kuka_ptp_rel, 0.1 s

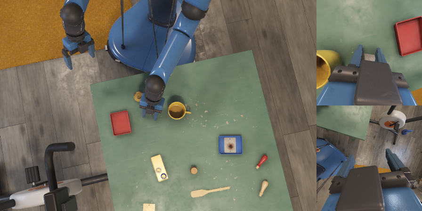R joints -11 -16 128 0 -84 -50, 424 -150 168, 47 8 -88, 78 -50 37, 94. L joints -8 0 86 -7 -59 16, 530 178 17, 47 4 -88, 10 -100 0, 41. Torso joints 772. Base. Camera 617 261 1386, -10 -5 -99, -34 94 -1

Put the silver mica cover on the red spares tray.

R: PTP_REL {A1 0.01, A2 -0.06, A3 0.06, A4 0.01, A5 0.02, A6 -0.01}
L: PTP_REL {A1 -0.41, A2 -1.96, A3 2.08, A4 -0.22, A5 -0.14, A6 0.46}
